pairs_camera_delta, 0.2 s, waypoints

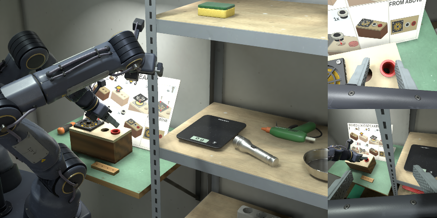R -70 -107 1274, 7 12 99, 99 12 -9, 110. L -199 50 1777, 50 53 68, 65 29 -70, 46. Base. Camera 876, -2 -92 -39

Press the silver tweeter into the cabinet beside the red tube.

R: position x=+0 y=+0 z=+0 rotation rx=+0.0 ry=+0.0 rz=-0.1 | L: position x=-29 y=-36 z=+11 rotation rx=+0.3 ry=+0.6 rz=-0.4 grip=+9 | base forward=+0 left=+0 turn_left=+0.0
